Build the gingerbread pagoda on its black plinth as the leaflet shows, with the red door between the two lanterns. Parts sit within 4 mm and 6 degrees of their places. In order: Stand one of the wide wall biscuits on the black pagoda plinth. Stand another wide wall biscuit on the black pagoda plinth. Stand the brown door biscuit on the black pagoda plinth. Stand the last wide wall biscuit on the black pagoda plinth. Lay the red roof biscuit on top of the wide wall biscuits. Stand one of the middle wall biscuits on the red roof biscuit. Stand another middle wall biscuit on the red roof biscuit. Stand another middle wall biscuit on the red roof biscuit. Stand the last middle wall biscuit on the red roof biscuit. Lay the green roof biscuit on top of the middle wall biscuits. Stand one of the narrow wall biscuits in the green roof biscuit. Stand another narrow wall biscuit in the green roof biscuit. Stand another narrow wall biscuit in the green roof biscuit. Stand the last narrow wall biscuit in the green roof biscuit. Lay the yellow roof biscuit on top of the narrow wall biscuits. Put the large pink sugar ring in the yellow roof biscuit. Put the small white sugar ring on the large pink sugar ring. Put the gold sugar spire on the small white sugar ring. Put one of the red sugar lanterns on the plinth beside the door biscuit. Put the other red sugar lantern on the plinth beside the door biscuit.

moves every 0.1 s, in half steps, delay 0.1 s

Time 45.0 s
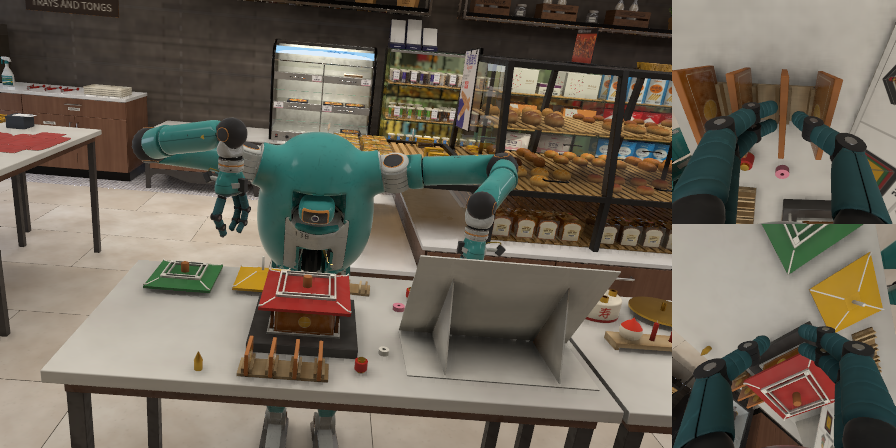C519 R447612571499600501547500588031t500476645i512523646m488524646e388572611 L605649586500600500502500400013t500516645i512486647m488486647e635578653

L500514498t500496501i500505500m500505500e500498500
R500502500 L500508500500498498500t500496501i500505500m500505500e500498500
L500504500t500496500i500506500m500505500e500502498
L500502500500500500500t500498499i500501499m500501499
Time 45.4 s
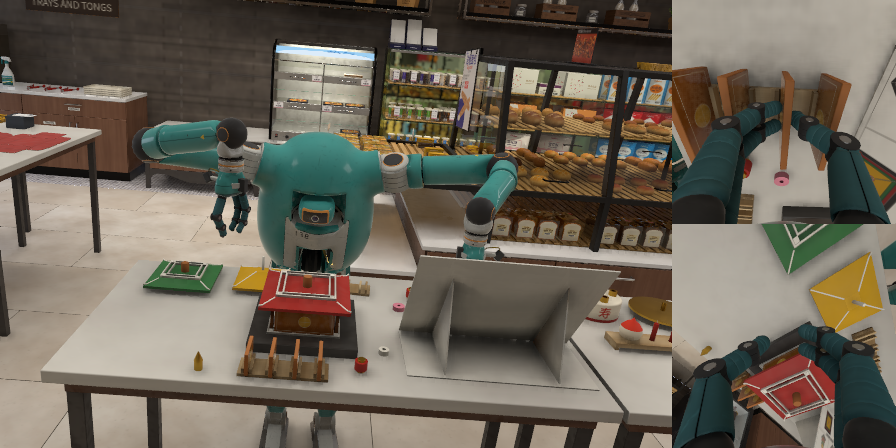C519 R447612571499600501547500588031t500476645i512523646m488524646e388572611 L605651586501600499503499400005t500513646i512491647m488491647e634578653

Lt500494497i500504498m500504498
Lt500489495i500507496m500507496
L500500500t500486494i500510496m500510496
L500492500t500487494i500510496m500510496
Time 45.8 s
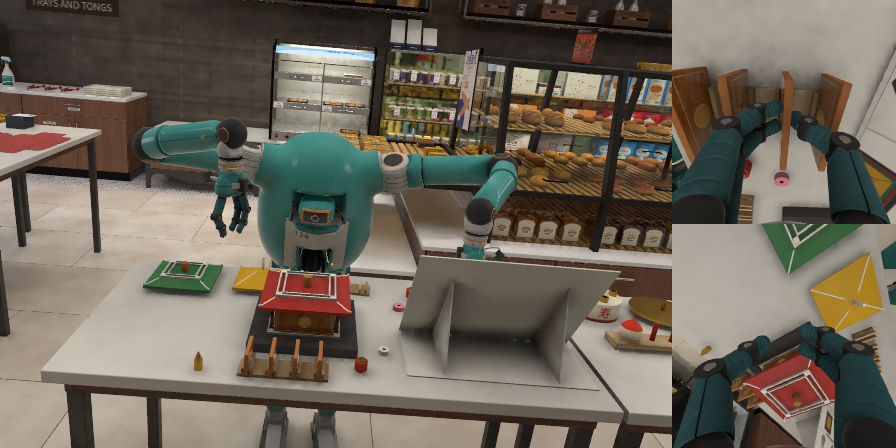C519 R447612571499600501547500588031t500476645i512523646m488524646e388572611 L605651586501600500503500400003t500512645i512491646m488491646e634578653

L500482500
L500464500
L500452500
L500466500
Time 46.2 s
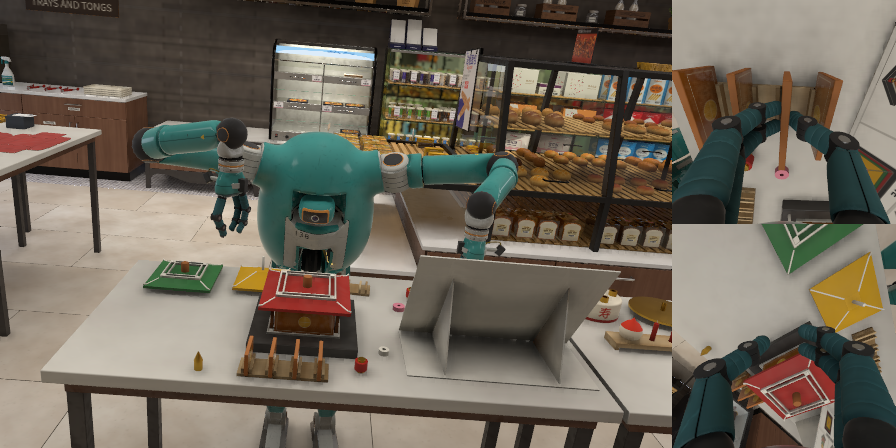C519 R447612571499600501547500588031t500476645i512523646m488524646e388572611 L605644586501600499503499400003t500511645i512491647m488491647e634576654

L500488500
hold
hold
L483472494
L460446484500502500500
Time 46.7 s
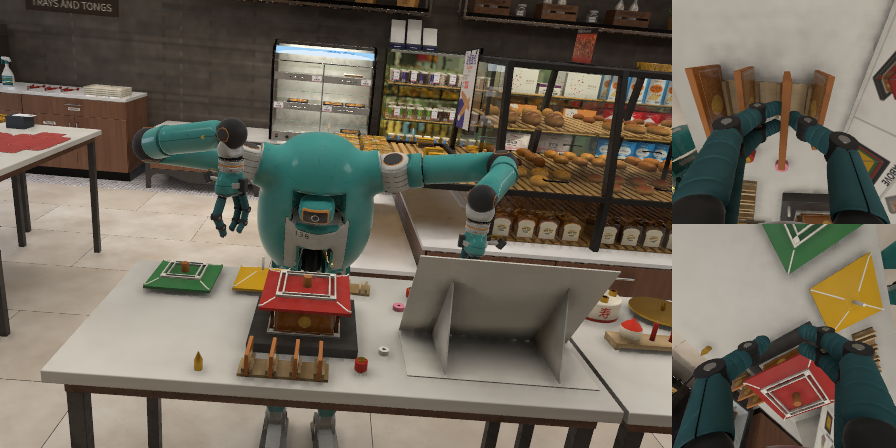C519 R447612571499600501547500588031t500476645i512523646m488524646e388572611 L605642586501600500503500400003t500511645i512491647m488491647e634576653

L426444470500508500500
L399454459502518498500
L384462452500534498500
L380470451500550498500e441508400
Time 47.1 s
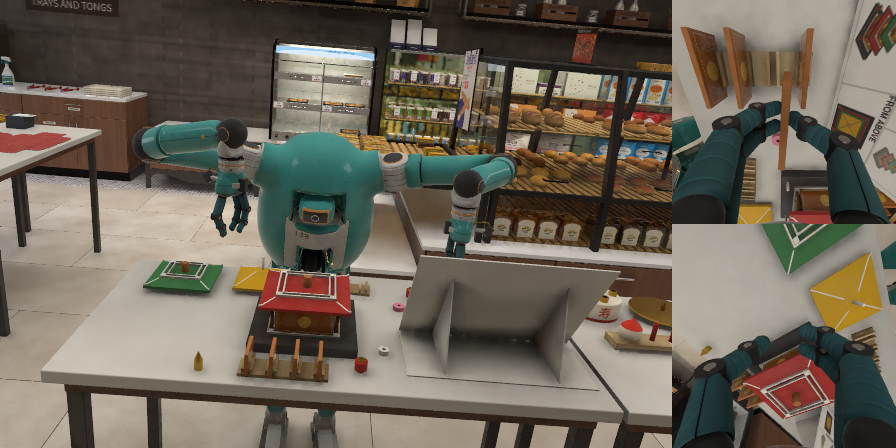C519 R447612571499600501547500588031t500476645i512523646m488524646e388572611 L587630578501600500492500400003t500511645i512491647m488491647e627578636

L382476450500562498500e429498403
L380476451500570498500e420500406
L380474449500574498500e410498413
L380476449498576498500e403500420
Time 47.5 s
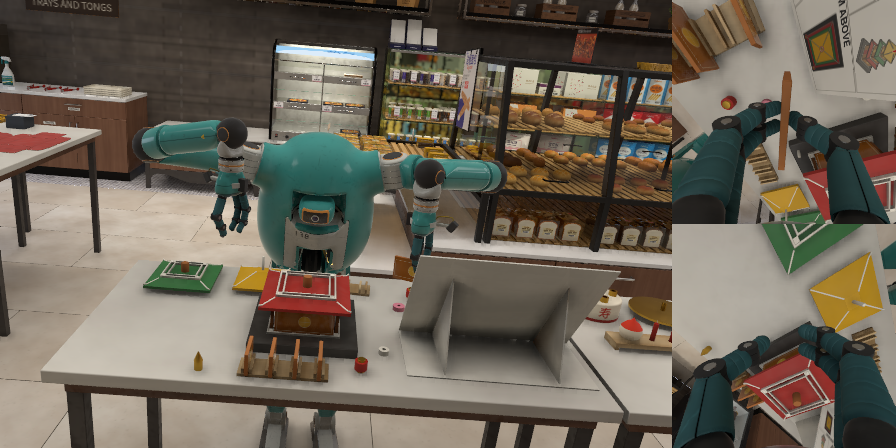C519 R447612571499600501547500588031t500476645i512523646m488524646e388573611 L561625567502600500447501415003t500511645i512491647m488491647e610578616

L380476449498576498500e398492432
L382480450498574498500e391494439
L382476450496570498500
L384484452496568498500
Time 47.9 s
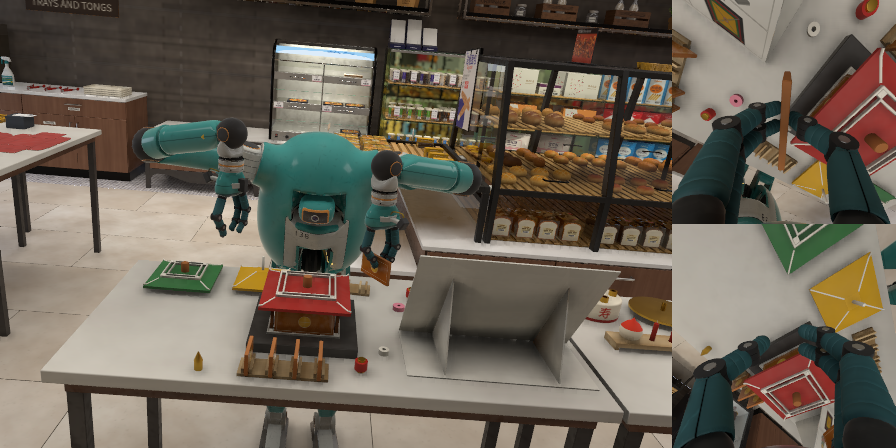C519 R447612571499600501547500588031t500476645i512523646m488524646e388572611 L535620555503600497410502457003t500511645i512491647m488491647e586576602

L401492460496560498500
L426502470496550500500
L462506484498528500500t500489495i500511495m500511495
L489502493498510500500
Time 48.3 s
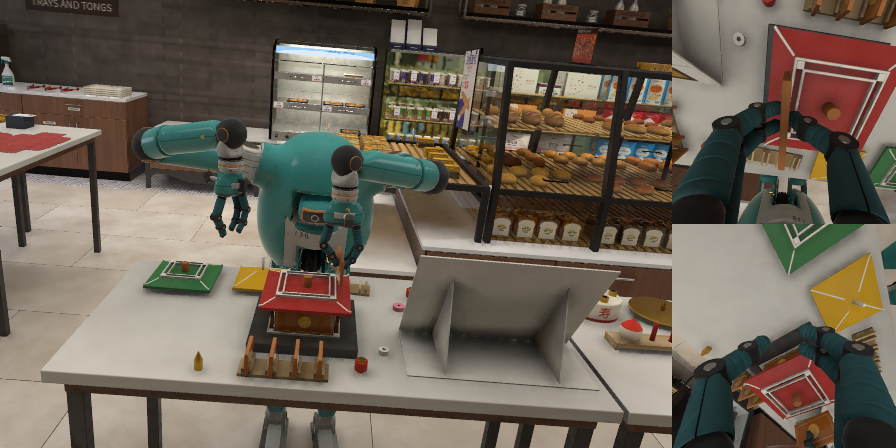C519 R447612571499600501547500588031t500476645i512523646m488524646e388572611 L515619547502600495400502497003t500511645i512491647m488491647e569576598

hold
hold
L500506502
L498512502500500498500
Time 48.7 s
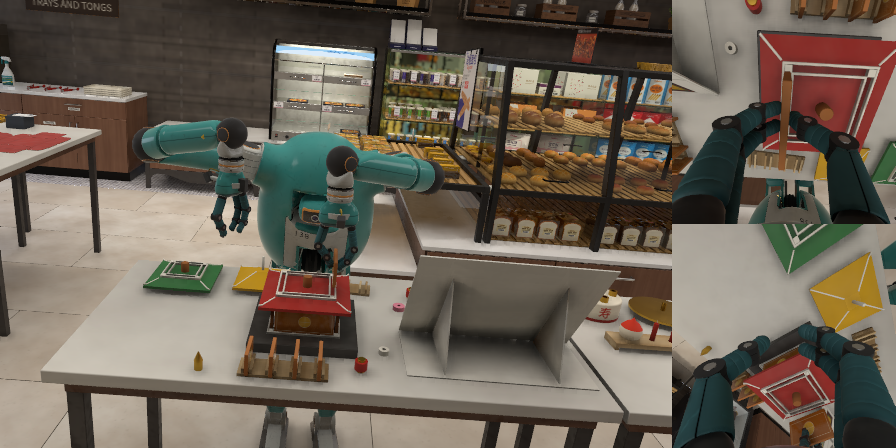C519 R447612571499600501547500588031t500476645i512523646m488524646e388572611 L515619547502600494400502499003t500511645i512491646m488491646e569576598

L500514500
L500512500
L500510500
L500508500
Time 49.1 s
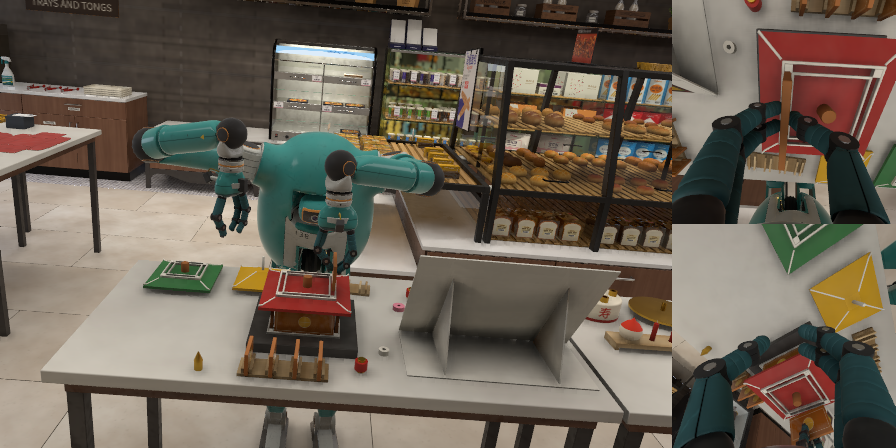C519 R447612571499600501547500588031t500476645i512523646m488524646e388572611 L515622547503600494400503499003t500511645i512491646m488491646e569577597

L500506500
L500504502
L501504506
L501504506
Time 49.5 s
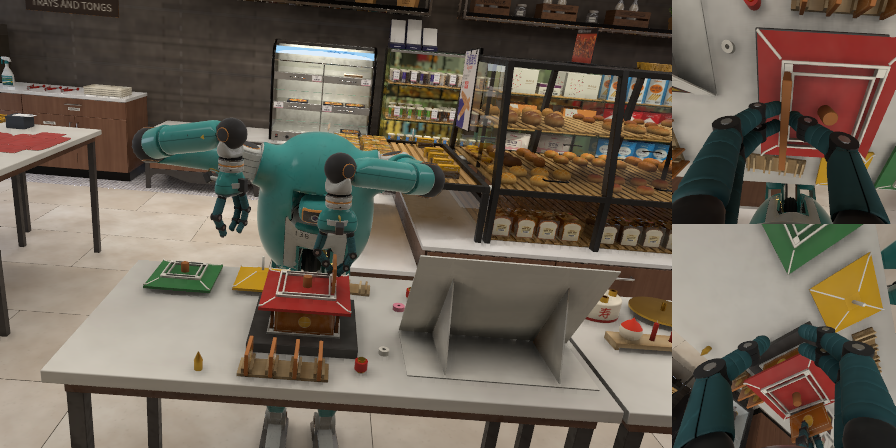C519 R447612571499600501547500588031t500476645i512523646m488524646e388572611 L515623547503600494400503499003t500511645i512491646m488491646e570578597

L500508500506500499500
L500512496512500499500
L498510496
hold
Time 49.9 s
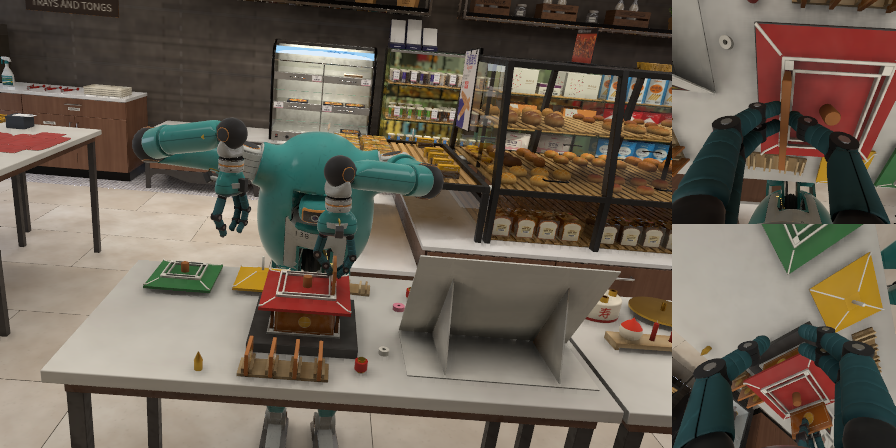C519 R447612571499600501547500588031t500476645i512523646m488524646e388572611 L515625547504600498400504499003t500511645i512491646m488491646e568579597

hold
hold
L500502500t500492497i500508497m500508497
Lt500497499i500503499m500503499
Lt500501500i500499500m500499500
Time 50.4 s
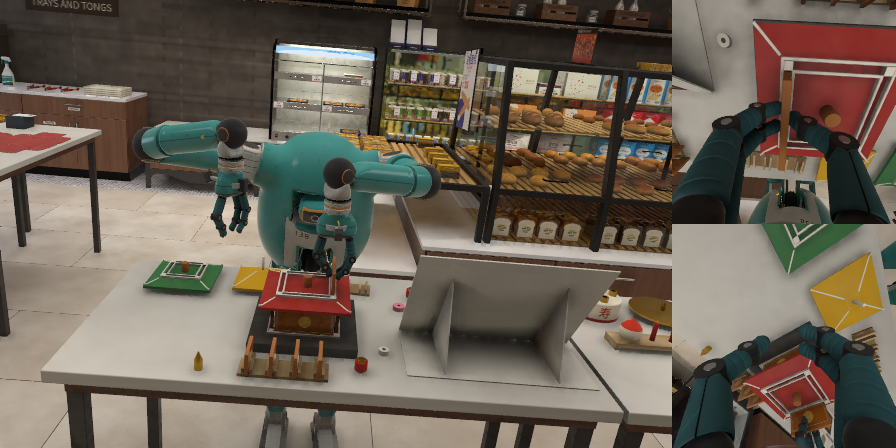C519 R447612571499600501547500588031t500476645i512523646m488524646e388572611 L515625547504600499400504499005t500512645i512490647m488490647e567579597

Lt500502500i500498500m500498500
L500494500t500503500i500497500m500497500
L500484500t500504500i500496500m500496500
L500464500t500508500i500492500m500492500
L504450502500498500500t500505500
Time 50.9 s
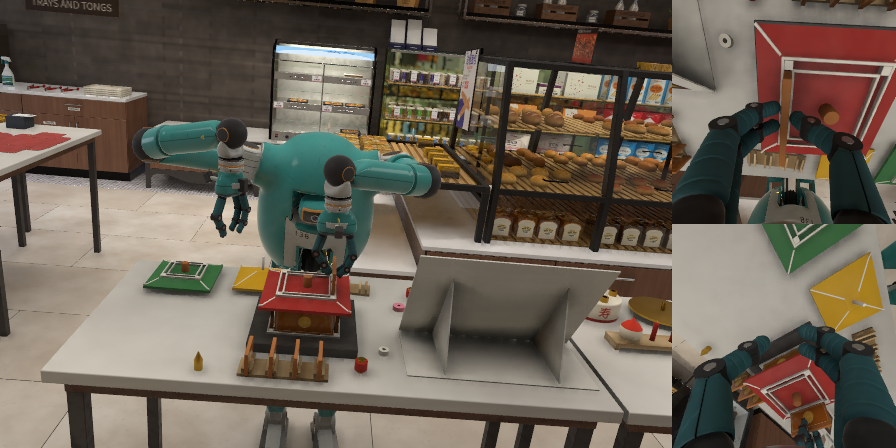C519 R447612571499600501547500588031t500476645i512523646m488524646e388572611 L515621547504600499400504499013t500517645i512486647m488486647e567577597

L519448510500486500500
L541460522500472500500t500501500e546462515
L571482539500462502500e587472523
L596504554500458502500
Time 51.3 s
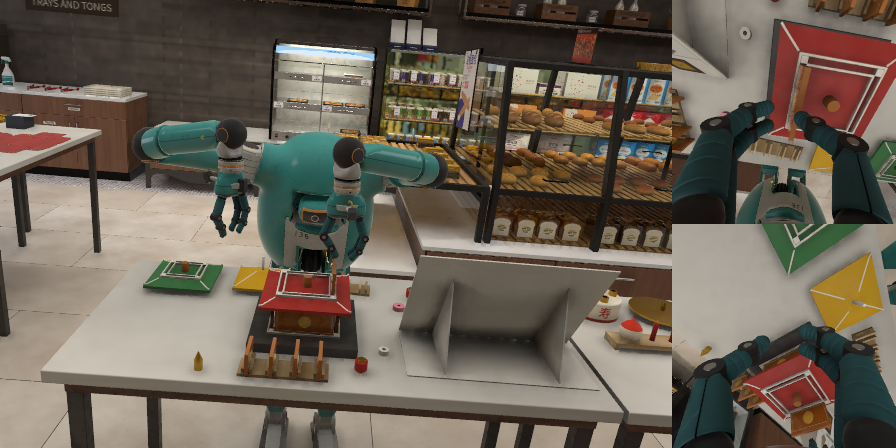C519 R447612571499600501547500588031t500476645i512523646m488524646e388572611 L521613551504600499401503485022t500520645i512481647m488481647e571572599

L609522561502454502500
L607532559502452502500
L605534559502448502500
L603534557502446500500
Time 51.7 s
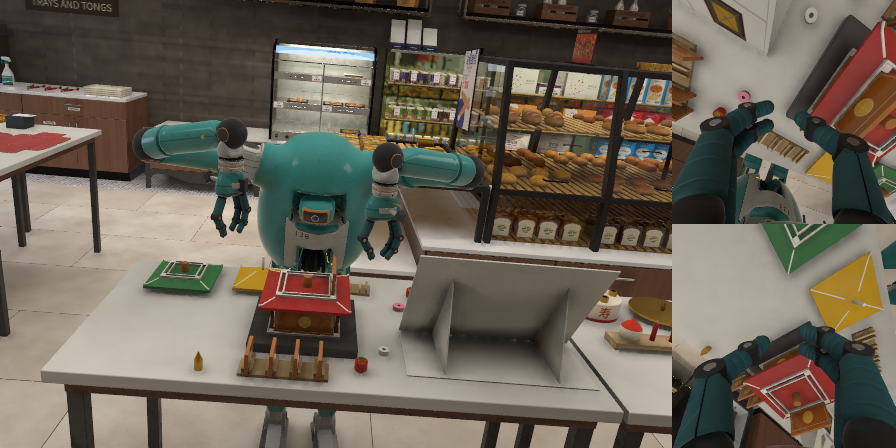C519 R447612571499600501547500588031t500476645i512523646m488524646e388572611 L547619565502600500415502447022t500520645i512481647m488481647e603573611

L605536557500446500500
L605536557500446502500
L603534557500446502500
L603534557502446500500
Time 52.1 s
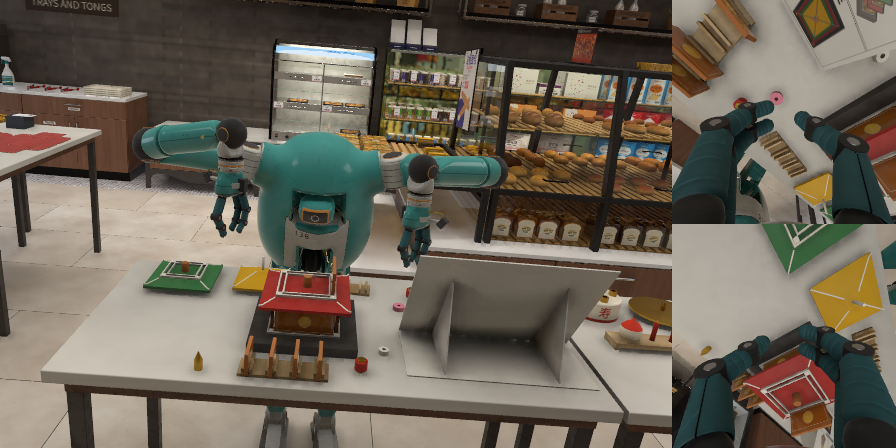C519 R447612571499600501547500588031t500476645i512523646m488524646e388572611 L570627578501600500444500417022t500520645i512481647m488481647e622575630

L603534557502448500500
L603534557500450500500
L602536555500454500500
L598538552500456500500
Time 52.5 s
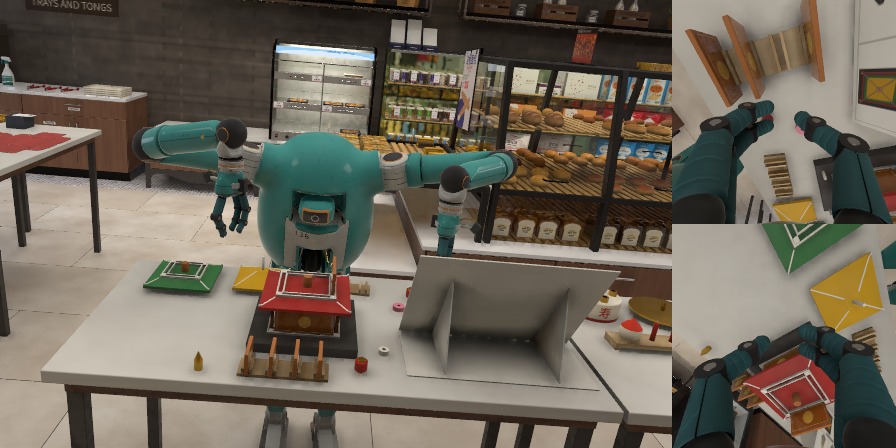C519 R447612571499600501547500588031t500476645i512523646m488524646e388572611 L592634591501600500479500402022t500520645i512481647m488481647e633573653

L577538542500462500500
L554534530500468500500
L528522515500480500500
L509508505
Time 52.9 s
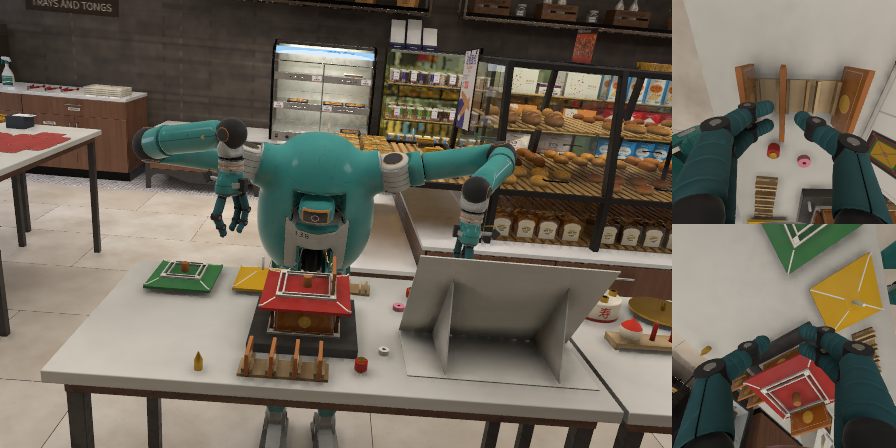C519 R447612571499600501547500588031t500476645i512523646m488524646e388572611 L605641598500600500503500400022t500520645i512481647m488481647e636571665

hold
hold
L500518498t500496500i500505500m500504500
L500536498t500495500m500505500
L500540500t500495500i500505500m500505500
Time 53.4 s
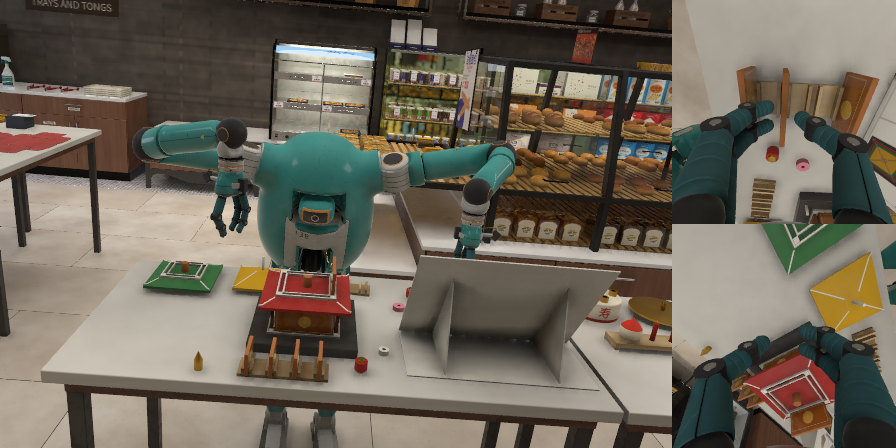C519 R447612571499600501547500588031t500476645i512523646m488524646e388572611 L605644598501600500503500400019t500519645i512483647m488482647e636572664

L500532500t500495500i500506500m500505500
L500522500t500495500i500506500m500505500
L500514500t500495500i500506500m500505500
L500508500t500495500i500506500m500505500
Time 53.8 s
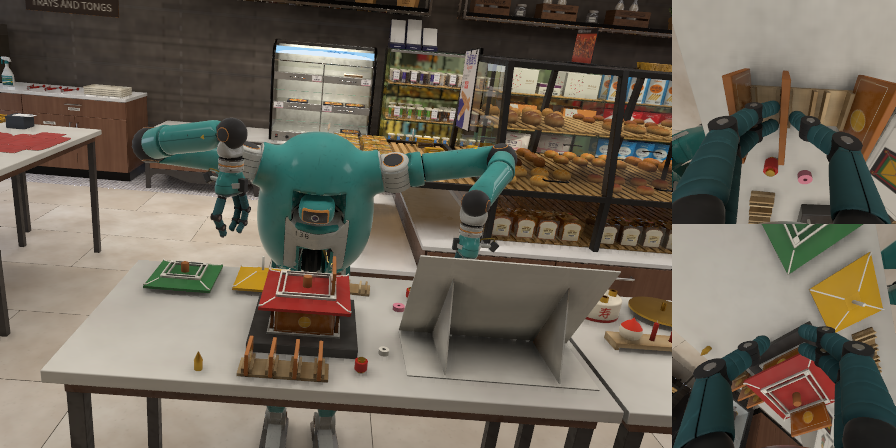C519 R447612571499600501547500588031t500476645i512523646m488524646e388572611 L605650598501600500503500400007t500513645i512489647m488488647e636573663

L500504500t500501500i500501500m500506500
Lt500495498i500505498m500504498
L500504500t500490496i500508496m500506497
Lt500485493i500510495m500508495
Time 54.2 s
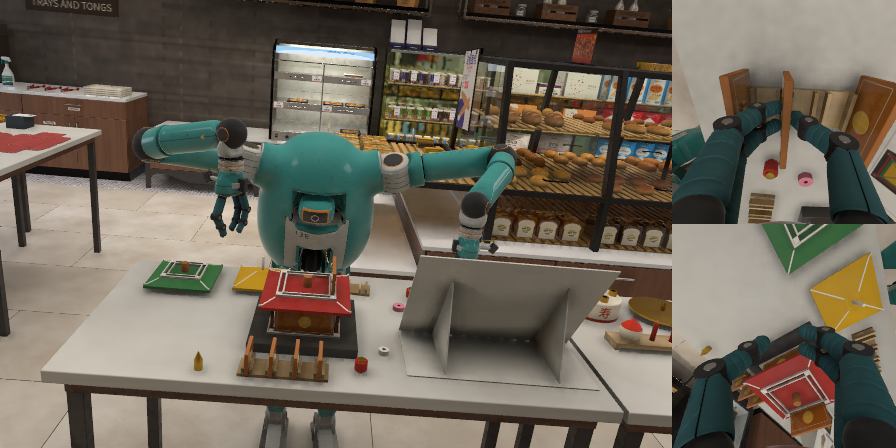C519 R447612571499600501547500588031t500476645i512523646m488524646e388572611 L605651598501600500503500400005t500513646i512491647m488491647e636573663

L500500500
L500492500i500511496m500510496
L500482500
L500464500i500511495
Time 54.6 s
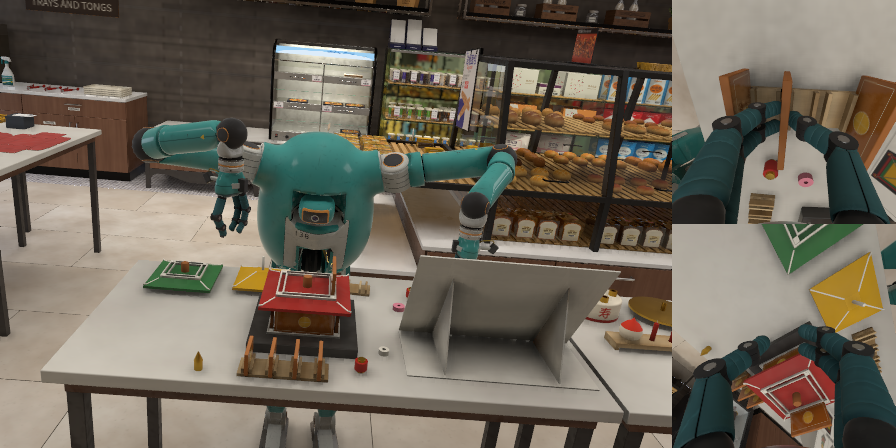C519 R447612571499600501547500588031t500476645i512523646m488524646e388572611 L605650598501600500503500400003t500511645i512491647m488490646e636573664

L500452500
L500466498
hold
hold
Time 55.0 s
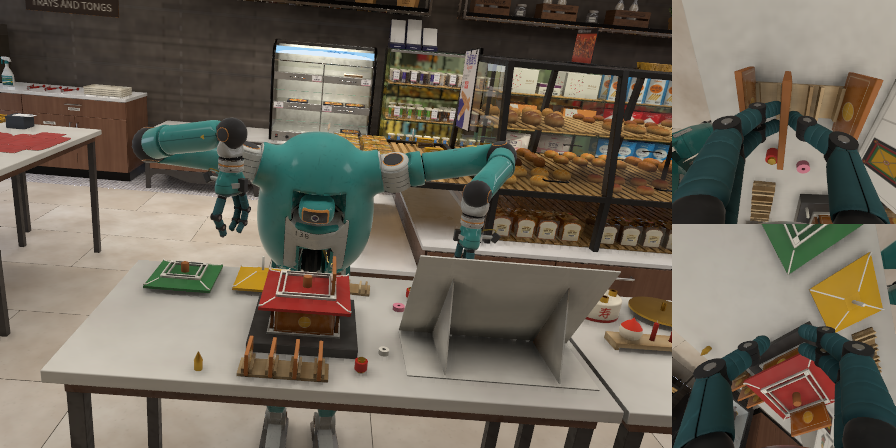C519 R447612571499600501547500588031t500476645i512523646m488524646e388572611 L605643598501600500503500400003t500511645i512491647m488490647e636571665

hold
L472484501
L440470500
L407466498
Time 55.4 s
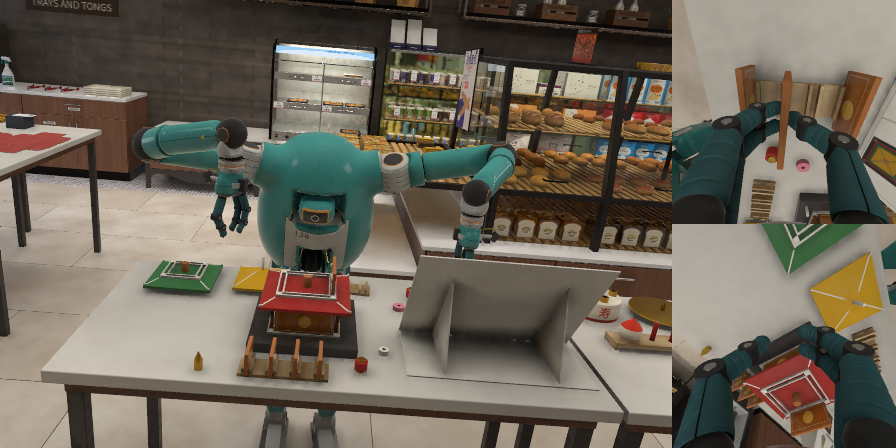C519 R447612571499600501547500588031t500476645i512523646m488524646e388572611 L601640598500600500503500400003t500511645i512491647m488490647e635572662

L387468498502500498500e484508427
L379470497e472506408
L379470495502500498500
L378472489
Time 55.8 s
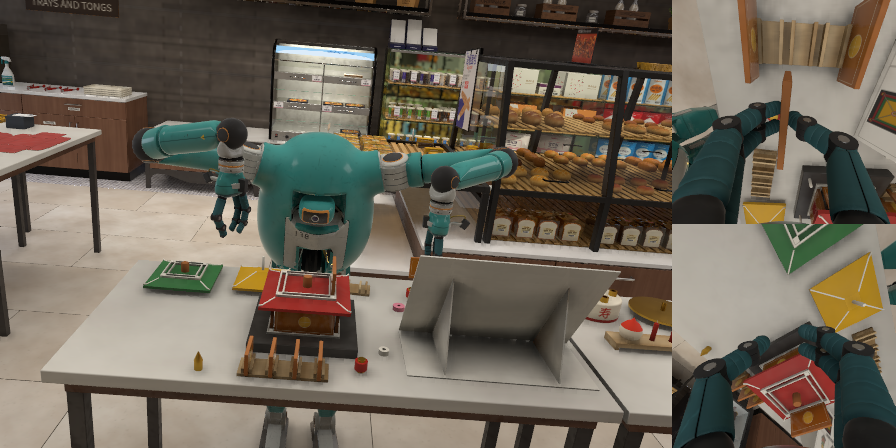C519 R447612571499600501547500588031t500476645i512523646m488524646e388572611 L576633597502600500503500400003t500511645i512491647m488490647e630574643

L375474483502500500500
L378474473504500498500e415500386
L380472465e407492397
L383472456e398490410
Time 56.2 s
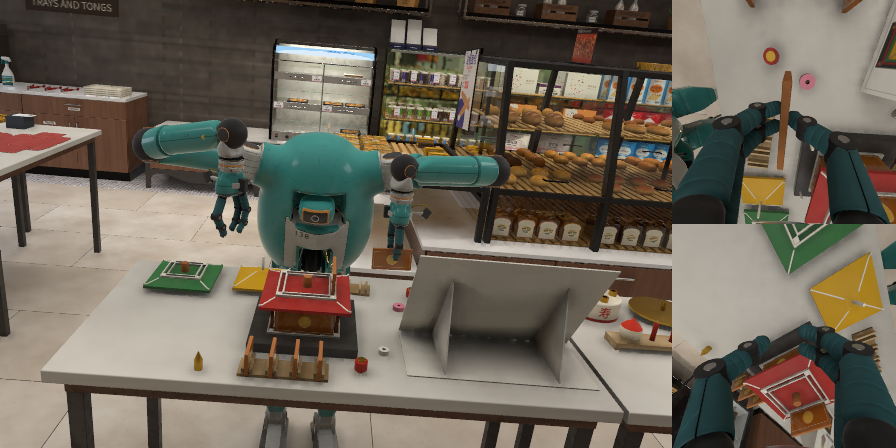C519 R447612571499600501547500588031t500476645i512523646m488524646e388573611 L549627592503600502503502400003t500511645i512491647m488490647e612574619

L386474452502500500500e393490423
L389472443
L390474435500500500500
L392478433500500498500
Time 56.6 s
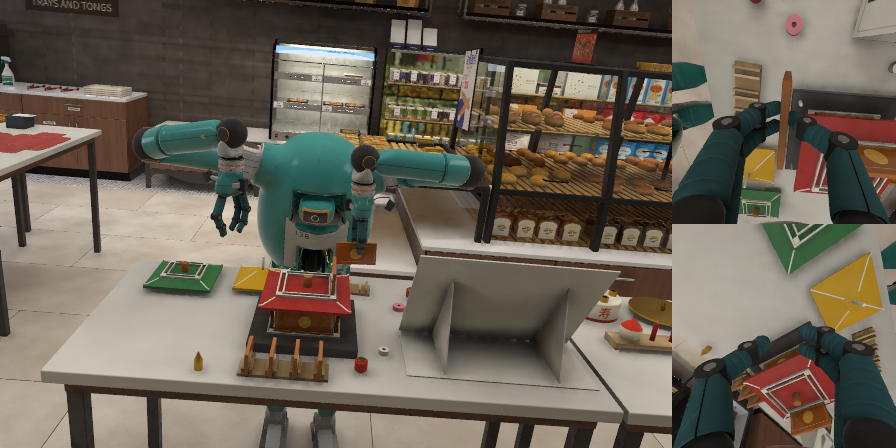C519 R447612571499600501547500588031t500476645i512523646m488524646e388572611 L524621580504600504503504400003t500511645i512491647m488490647e587572604

L398480434
L413490443
L439500456
L469504475
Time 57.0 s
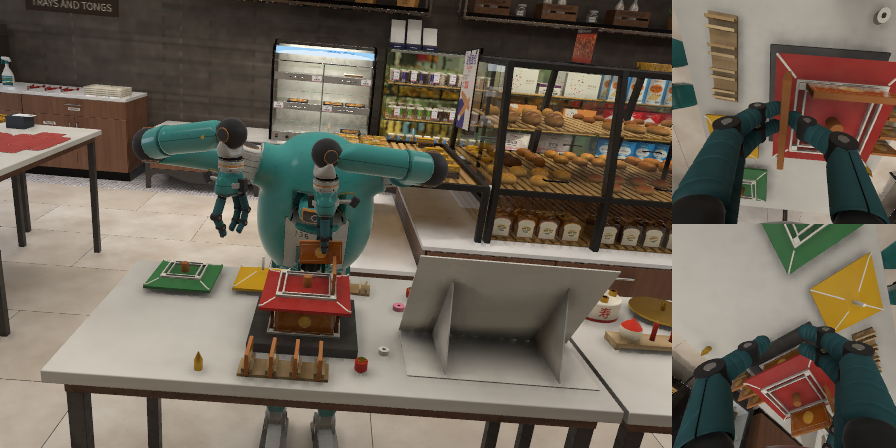C519 R447612571499600501547500588031t500476645i512523646m488524646e388572611 L505618568505600505503505400003t500511645i512491647m488490647e568571599

hold
L502500498
hold
hold
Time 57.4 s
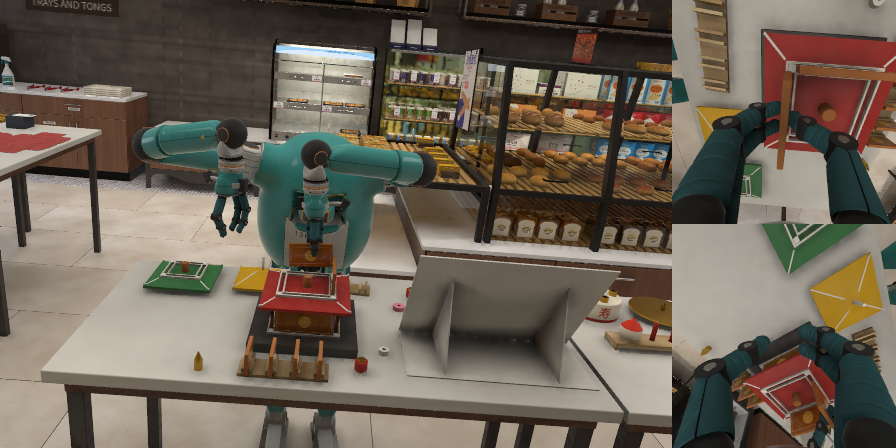C519 R447612571499600501547500588031t500476645i512523646m488524646e388572611 L502619565505600504503504400003t500511645i512491647m488490647e563571598

L500506496
L499510494500498500500
L498512496
L498512498
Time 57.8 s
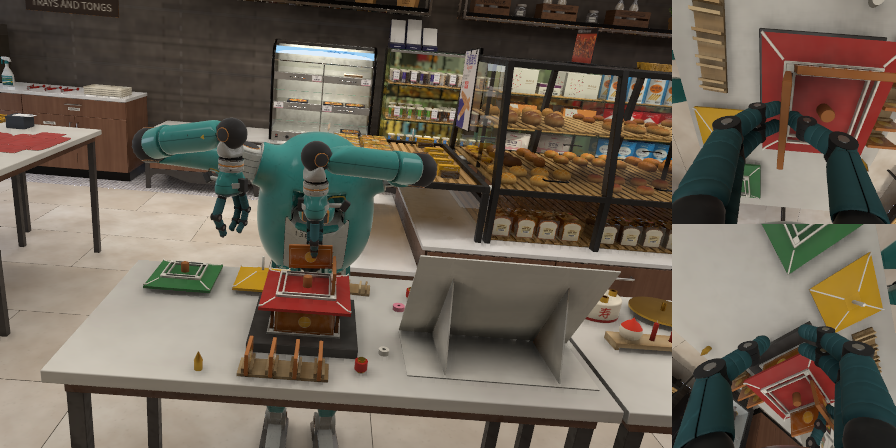C519 R447612571499600501547500588031t500476645i512523646m488524646e388572611 L502620564505600504504504400003t500511645i512491647m488490647e563572598

L500510498
L500508500
L500506500
L498504500
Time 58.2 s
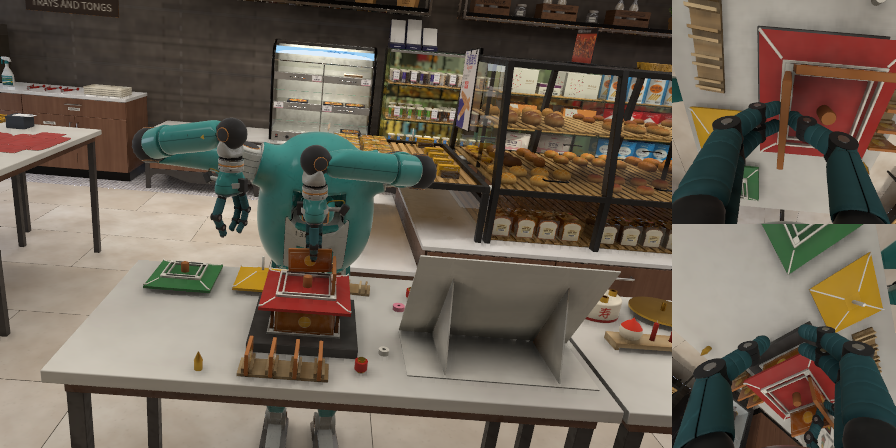C519 R447612571499600501547500588031t500476645i512523646m488524646e388572611 L501622564505600504504504400003t500511645i512491647m488490647e563573598

L496504500
L494504501
L498508500501500506500
L504512500501500510500
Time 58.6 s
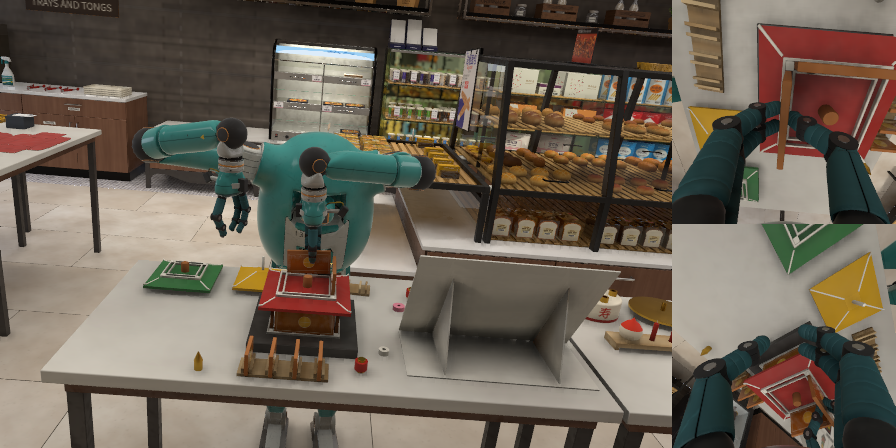C519 R447612571499600501547500588031t500476645i512523646m488524646e388572611 L500623564504600504504504400003t500511645i512491647m488490647e563574598

L506510501501500508500
L502502502500500504500
L500498500
hold
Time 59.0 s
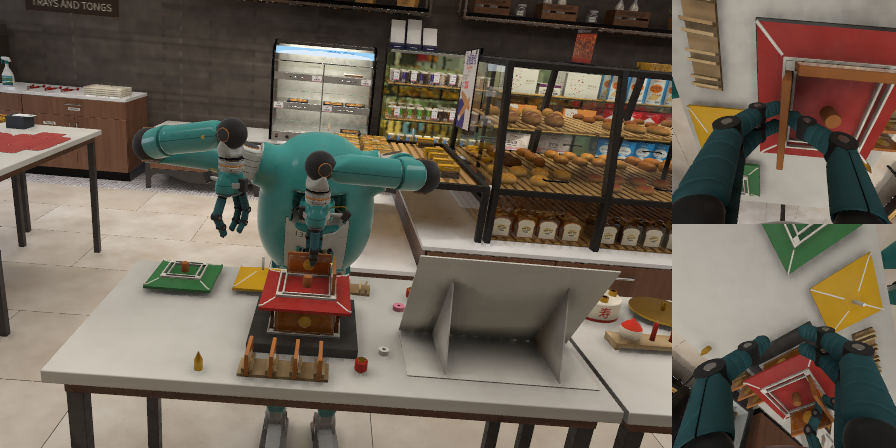C519 R447612571499600501547500588031t500476645i512523646m488524646e388572611 L501625564499600504503504400003t500510645i512491647m488490647e566575597

L500502500t500491497i500508497m500508497
Lt500497499i500503499m500503499
L500502500t500501500i500499500m500499500
Lt500502500i500498500m500498500
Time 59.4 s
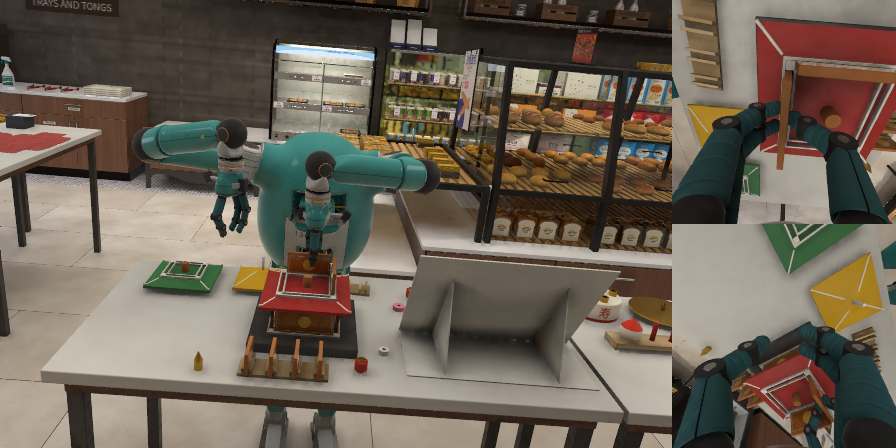C519 R447612571499600501547500588031t500476645i512523646m488524646e388572611 L501625564499600504503504400005t500512645i512490647m488489647e566575597

L500500500t500503500i500497500m500496500
L500494500t500504500i500496500m500496500
L500482500t500508500i500492500m500492500
L500464500t500506500m500494500
L504452502
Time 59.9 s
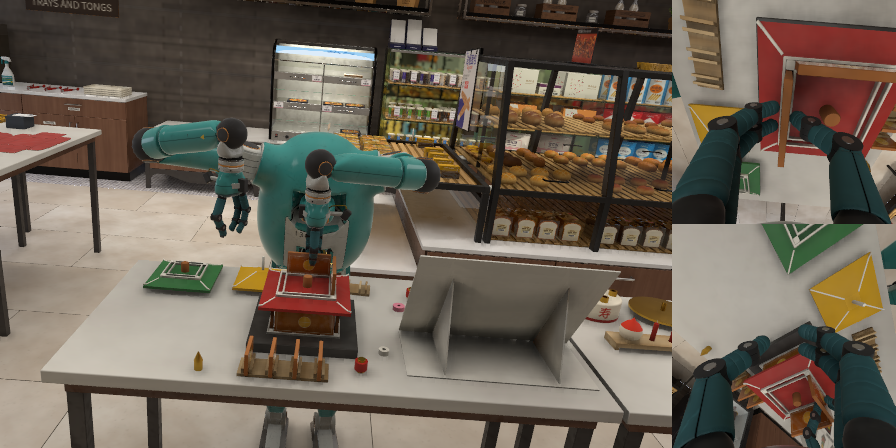C519 R447612571499600501547500588031t500476645i512523646m488524646e388572611 L501622564499600504503504400017t500518646i512485647m488484647e566573598

L525450511
L553458523
L586482537
L610508549500500498500
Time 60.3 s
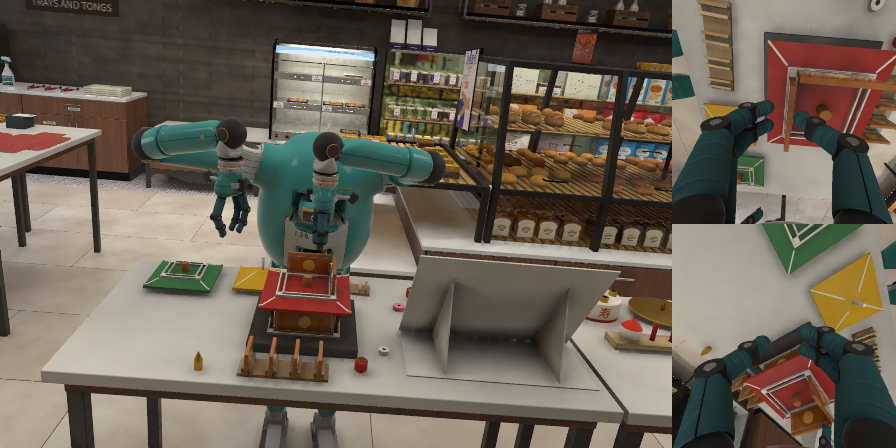C519 R447612571499600501547500588031t500476645i512523646m488524646e388572611 L509613568499600504503504400022t500520646i512481647m488481647e577569601

L620524551
L620530551500500500500
L620534551500500500500e618512566
L620534553e613510578
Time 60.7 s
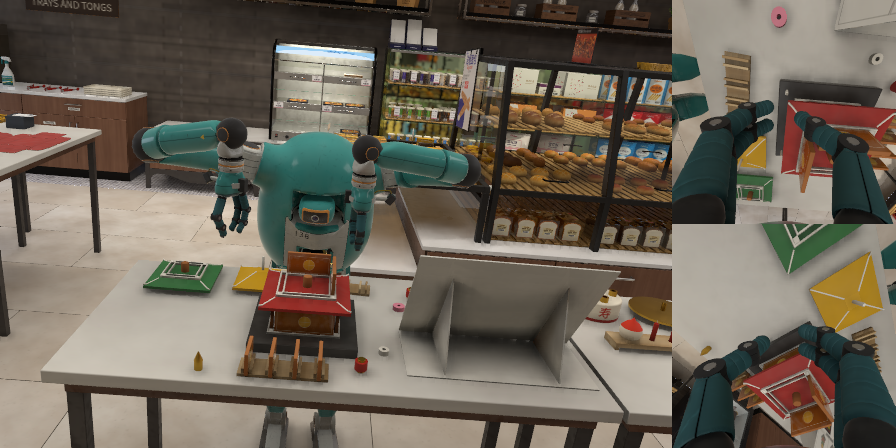C519 R447612571499600501547500588031t500476645i512523646m488524646e388572611 L534618579499600502503502400022t500520646i512481647m488481647e604572612

L618534554500500498500e606508589
L618536552
L618534550498502500500
L616534550
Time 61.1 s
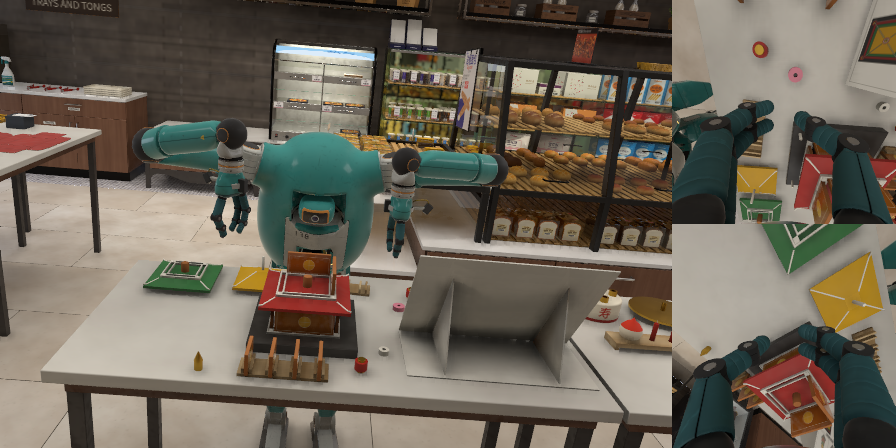C519 R447612571499600501547500588031t500476645i512523646m488524646e388573611 L561625591500600501503501400022t500520646i512481647m488481647e625574634

L616534552
L616536552500500498500
L614536550
L612538548
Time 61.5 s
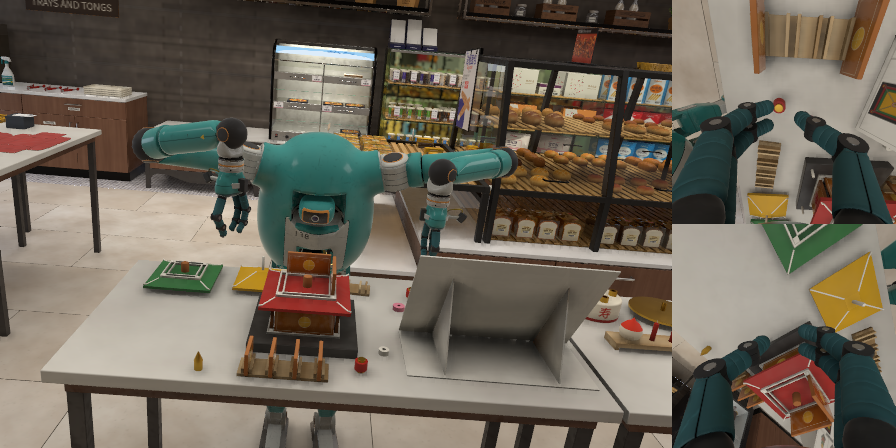C519 R447612571499600501547500588031t500476645i512523646m488524646e388573611 L586633602500600500503500400022t500520646i512481647m488481647e635571662

L591538539
L565534527
L534522514
L511508505
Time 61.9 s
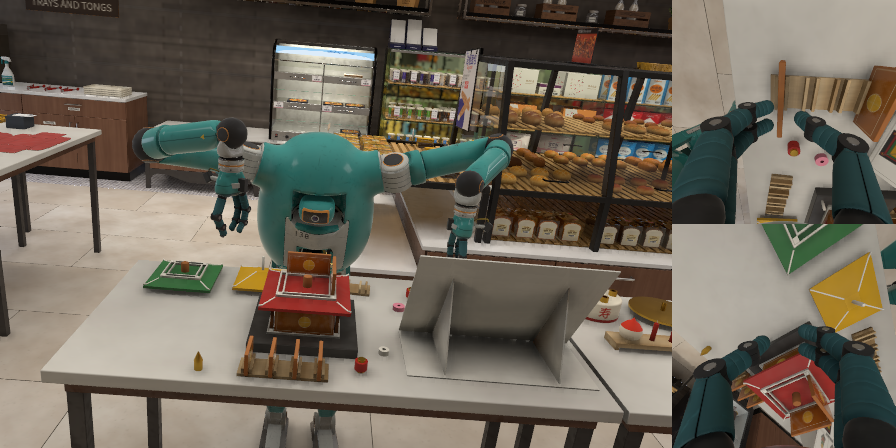C519 R447612571499600501547500588031t500476645i512523646m488524646e388573611 L604641610501600500503500400022t500520646i512481647m488481647e635566676

L500500500498500500500
hold
hold
L500518500t500496500i500505500m500505500
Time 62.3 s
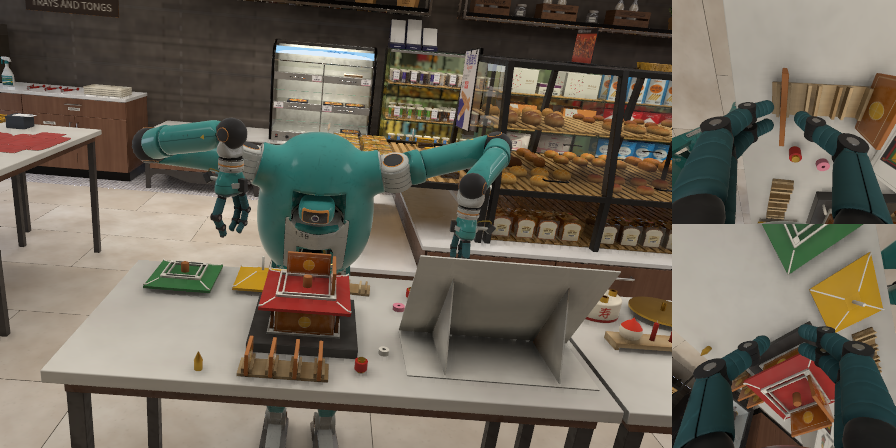C519 R447612571499600501547500588031t500476645i512523646m488524646e388573611 L605641611501600499502499400022t500520646i512481647m488481647e635566677

L500536500t500495500i500506500m500506500
L500540500t500495500i500506500
L500532500t500495500i500506500m500506500
L500522500t500495500i500506500m500506500
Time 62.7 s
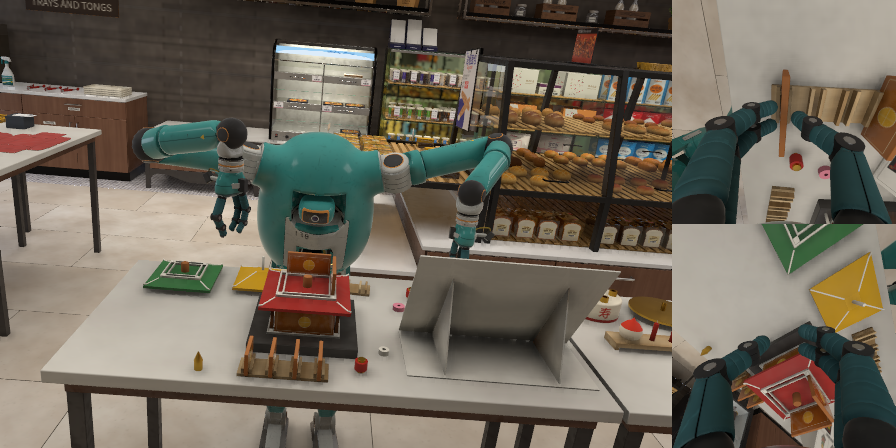C519 R447612571499600501547500588031t500476645i512523646m488524646e388573611 L605647611501600499502499400013t500516646i512486647m488486647e635567675

L500514500t500495500i500506500m500506500
L500508500t500495500i500507499m500506499
Lt500497499i500503499m500503499
L500504500t500493496i500506497m500506497
